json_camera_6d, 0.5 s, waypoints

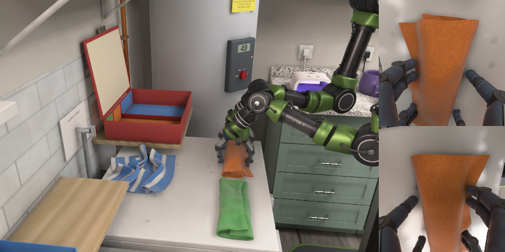R 178 79 1270, -1 91 42, 99 6 -11, 79, tips 0 -49 146, 12 47 146, -12 48 147. L 159 122 1178, -1 91 42, -99 -6 11, 79, tips 0 49 145, 12 -48 146, -12 -47 146. Base. Camera 628, 1 -91 -42
{"right": {"position": [0.178, 0.079, 1.270], "rotation": [0.130, -0.413, 0.901, 0.991, 0.064, -0.113], "gripper": 0.079, "thumb": [0.000, -0.049, 0.146], "index": [0.012, 0.047, 0.146], "middle": [-0.012, 0.048, 0.147]}, "left": {"position": [0.159, 0.122, 1.178], "rotation": [-0.131, 0.418, -0.899, -0.991, -0.064, 0.114], "gripper": 0.079, "thumb": [0.000, 0.049, 0.145], "index": [0.012, -0.048, 0.146], "middle": [-0.012, -0.047, 0.146]}, "base": [0.000, 0.000, 0.000]}

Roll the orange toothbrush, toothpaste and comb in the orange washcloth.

{"right": {"position": [0.177, 0.080, 1.271], "rotation": [0.130, -0.421, 0.898, 0.991, 0.065, -0.113], "gripper": 0.070, "thumb": [0.000, -0.044, 0.146], "index": [0.012, 0.043, 0.146], "middle": [-0.012, 0.043, 0.147]}, "left": {"position": [0.159, 0.123, 1.177], "rotation": [-0.131, 0.418, -0.899, -0.991, -0.064, 0.114], "gripper": 0.070, "thumb": [0.000, 0.043, 0.145], "index": [0.012, -0.042, 0.146], "middle": [-0.012, -0.042, 0.146]}, "base": [0.000, 0.000, 0.000]}
